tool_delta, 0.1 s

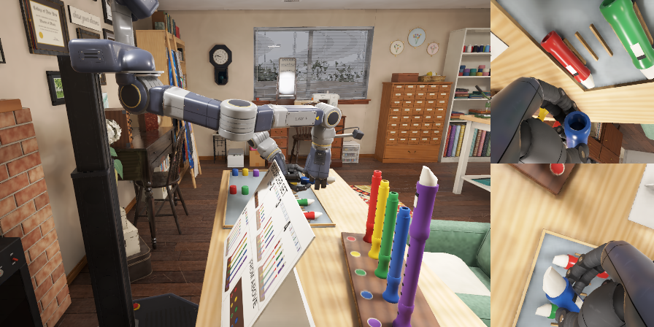R 258 348 957, 16 72 67, -27 69 -67, 22, tips 15 27 124, 23 64 125, 6 64 125, -10 40 61, -21 40 55. L 217 357 987, 97 19 -13, 24 -79 57, 25, tips 15 -28 124, 23 -69 125, 5 -68 126, -10 -43 56, -22 -42 50. Base. Camera 496, 0 29 96, 100 1 0

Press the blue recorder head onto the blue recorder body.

R501500499500500500485t502521493i499489496m499488496r500500498l500500498 L502499498500500500510t500507500i500494500m500494500r500501501l501501502 B500500500
